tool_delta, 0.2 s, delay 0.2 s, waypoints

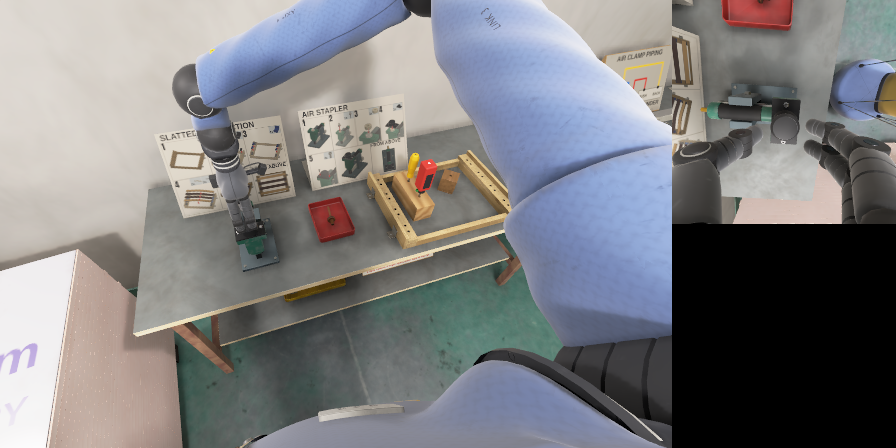R -251 630 538, 0 100 0, 31 0 -95, 55, tips 0 -39 176, 15 38 178, -15 38 178. Base. Head -17 51. Camera 853, 0 78 63, 100 0 0

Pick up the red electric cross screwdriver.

R562497432500500517503t500499500i500502500m500501500 B500500500
